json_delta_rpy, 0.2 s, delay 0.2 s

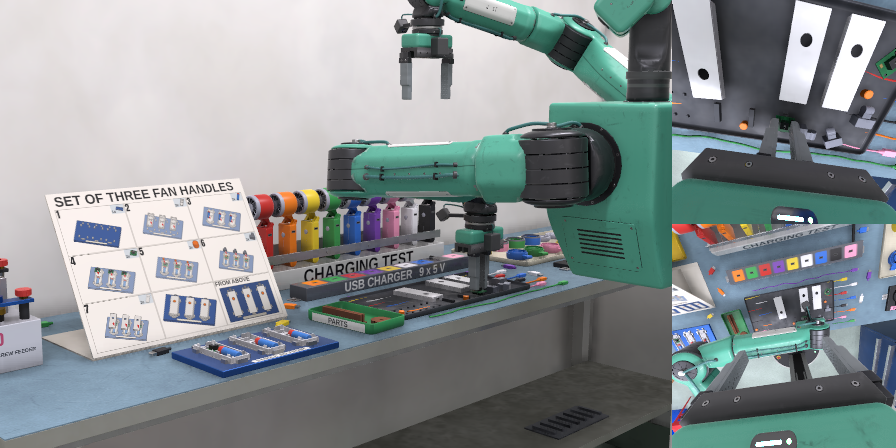R 536 34 1236, 0 0 -100, 0 -100 0, 110. L 463 -61 829, 0 0 -100, 0 -100 0, 17. Base. Camera -766 1495 1255, 73 -67 -15, -68 -73 0

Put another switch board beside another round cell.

{"left": {"position": {"x": -0.2, "y": -0.1, "z": 1.6}, "grip": 0.07}}
